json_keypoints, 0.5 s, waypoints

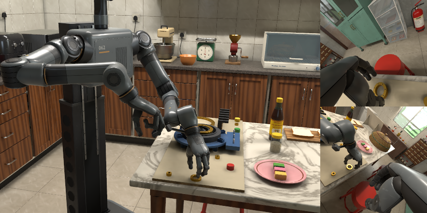R 564 -251 263, 0 0 -100, 71 70 0, 30, tips 17 23 123, 26 70 125, 6 70 124, -13 40 66. L 620 -27 55, 0 1 -100, -92 39 0, 52, tips 17 -13 124, 27 -81 125, 6 -81 124, -13 -40 67. Base. Camera 1270 -1042 681, -61 74 -29, 77 64 2
{"right": {"points": [564.3, -250.4, 383.0, 546.3, -268.5, 263.0, 582.2, -233.4, 262.9], "thumb": [16.6, 23.3, 123.2], "index": [25.6, 69.7, 124.9], "middle": [5.6, 70.3, 124.4], "ring": [-13.1, 40.4, 66.4]}, "left": {"points": [620.2, -27.5, 175.5, 587.3, -12.6, 55.5, 653.6, -40.8, 55.5], "thumb": [17.0, -12.7, 123.6], "index": [26.7, -81.1, 124.5], "middle": [5.6, -81.3, 124.4], "ring": [-13.1, -40.4, 66.6]}, "base": [0.0, 0.0, 0.000]}

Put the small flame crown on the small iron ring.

{"right": {"points": [563.4, -249.9, 383.5, 545.3, -268.2, 263.6, 581.5, -232.7, 263.5], "thumb": [16.5, 23.3, 123.2], "index": [25.6, 69.6, 124.9], "ring": [-13.3, 40.4, 66.5]}, "left": {"points": [621.8, -22.8, 144.0, 588.3, -9.8, 24.0, 655.0, -37.4, 24.1], "thumb": [17.0, -13.0, 123.6], "index": [26.4, -80.5, 124.8], "middle": [5.6, -81.5, 124.5], "ring": [-13.2, -39.7, 66.6]}}
